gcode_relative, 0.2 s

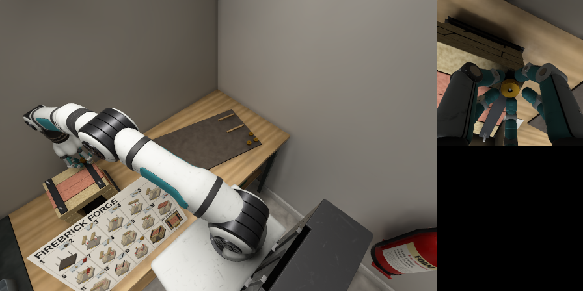R 747 221 179, 0 -1 -100, -53 -85 1, 36, tips 0 -26 146, 25 -10 146, 16 21 146, -14 22 146, -25 -7 146. Base. Camera -3 136 899, 43 -43 -79, -70 -71 0

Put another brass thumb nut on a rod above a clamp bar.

G91 G1 X0.0 Y0.0 Z0.0 A0.0 B0.0 C0.0 S37.2
M100 (thumb) 0.0 -0.3 1.0
M100 (middle) -0.6 0.2 1.1
M100 (little) -0.7 -1.4 0.4
